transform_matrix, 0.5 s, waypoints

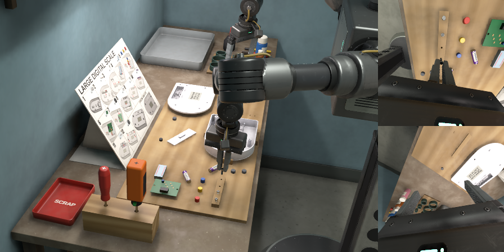R 449 -290 199, 11 -9 -99, 64 77 0, 110. L 416 275 81, 1 0 -100, 99 -15 1, 8. Base. Camera 311 1421 936, 16 -83 -53, -98 -21 5
right matrix: -0.760 0.641 0.108 0.449 0.635 0.768 -0.089 -0.290 -0.140 0.000 -0.990 0.199; gripper: 0.110
left matrix: 0.154 0.988 0.007 0.416 0.988 -0.154 -0.001 0.275 0.000 0.008 -1.000 0.081; gripper: 0.008
base: 0.000 0.000 0.000

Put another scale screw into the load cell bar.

right matrix: -0.760 0.641 0.107 0.450 0.635 0.768 -0.088 -0.291 -0.139 0.001 -0.990 0.199
left matrix: 0.156 0.988 0.006 0.420 0.988 -0.156 0.001 0.125 0.002 0.006 -1.000 0.100; gripper: 0.000
